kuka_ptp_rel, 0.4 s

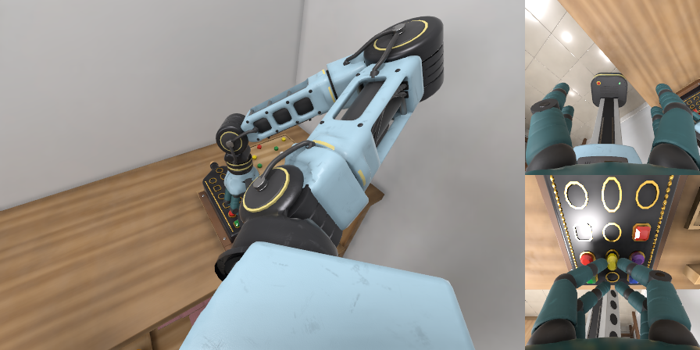R joints 53 132 -80 139 -80 64 -38, 190 -429 81, -9 10 -99, -73 -68 0, 12, tips 19 -14 131, 19 14 131, -19 11 130, -19 -11 130. L joints 127 3 -99 68 -54 98 -26, 445 -37 347, 0 0 -100, 0 -100 0, 112, tips 19 66 131, 19 -66 131, -19 -66 131, -19 66 131. Torso joints 601. Base. Head -77 44. Camera 70 -82 564, 15 -70 -70, -98 -22 0

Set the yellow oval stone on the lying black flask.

R: PTP_REL {A1 0.30, A2 -0.60, A3 -0.78, A4 -0.17, A5 -0.80, A6 -0.21, A7 0.41}
R: GRIP(13.6)
R: SET_thumb({thumb_x 0.0, thumb_y -3.5, thumb_z 0.7})
R: SET_index({index_x 0.0, index_y 5.3, index_z 1.1})
R: SET_middle({middle_x 0.0, middle_y 1.8, middle_z 0.1})
R: SET_ring({ring_x 0.0, ring_y -1.8, ring_z 0.1})
L: PTP_REL {A1 0.00, A2 0.05, A3 0.00, A4 0.07, A5 0.00, A6 -0.02, A7 0.02}
